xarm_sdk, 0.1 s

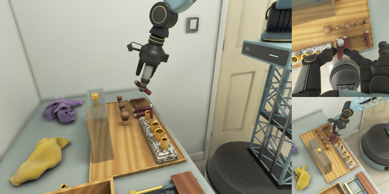R 725 179 173, 32 -7 -94, -3 -100 7, 17, tips 0 -22 176, 30 111 168, 0 19 178, -30 116 165. Base. Camera 697 876 417, 2 -92 -40, -100 -1 -4
arm.set_servo_cartesian([724.9, 178.6, 172.9, 175.8, -18.7, -0.1])
arm.set_gripper_position(95)
arm.move_thumb(0.0, -21.8, 175.5)
arm.move_index(30.3, 111.0, 167.6)
arm.move_middle(0.0, 18.6, 177.8)
arm.move_ring(-30.3, 115.5, 164.9)
base.move(0.0, 0.0, 0.0)

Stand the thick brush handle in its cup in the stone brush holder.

arm.set_servo_cartesian([709.4, 225.6, 188.3, 175.9, -30.5, -4.1])
arm.set_gripper_position(12)
arm.move_thumb(0.0, -18.8, 174.7)
arm.move_index(30.3, 110.9, 167.7)
arm.move_middle(0.0, 14.0, 176.4)
arm.move_ring(-30.3, 117.5, 163.6)
base.move(-0.2, 0.0, 0.0)
